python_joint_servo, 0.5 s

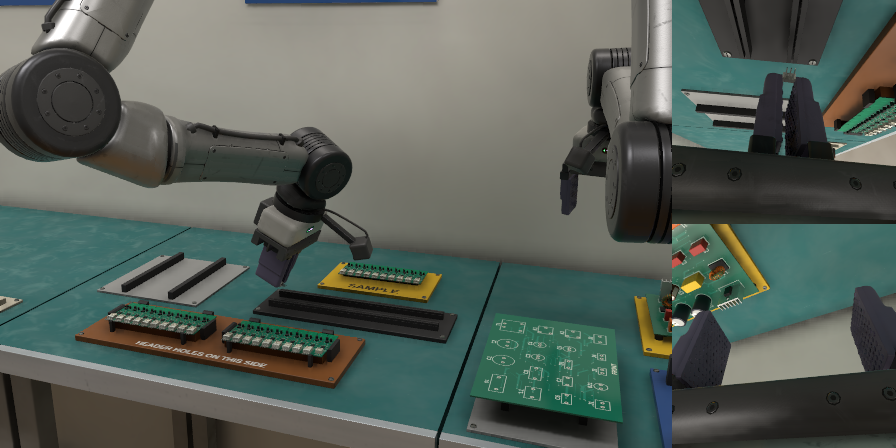R joints -31 4 -3 138 -1 -99 20, 215 -239 953, 13 -4 -99, 26 97 0, 94. L joints -43 12 -29 121 -33 -88 116, 83 193 856, 6 39 -92, -99 14 0, 7. Torso joints 540. Base. Camera -724 -172 1186, 91 31 -28, 32 -95 0
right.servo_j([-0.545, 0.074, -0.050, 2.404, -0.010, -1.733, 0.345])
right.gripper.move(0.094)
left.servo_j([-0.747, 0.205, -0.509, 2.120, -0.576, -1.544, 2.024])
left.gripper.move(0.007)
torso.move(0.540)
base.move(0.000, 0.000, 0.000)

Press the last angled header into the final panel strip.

right.servo_j([-0.544, 0.075, -0.049, 2.402, -0.010, -1.731, 0.345])
left.servo_j([-0.752, 0.428, -0.918, 2.099, -0.620, -1.340, 1.593])
left.gripper.move(0.005)
torso.move(0.541)
